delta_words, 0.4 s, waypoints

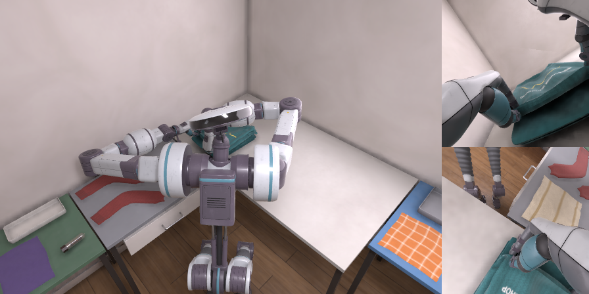R -79 1223 1354, 44 80 40, -60 59 -54, 2, tips 21 44 155, 31 65 156, 6 66 156. L -208 1218 1523, 43 81 40, -60 59 -54, 2, tips 19 -43 153, 25 -65 155, 6 -66 155. Base. Camera 1292, -3 66 75, 100 5 0

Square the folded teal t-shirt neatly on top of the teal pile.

R left 11 near 12 close 2t504532488i498481492m501488494 L left 11 near 12 tipaway 0 close 2t506472489i503520492m501510495
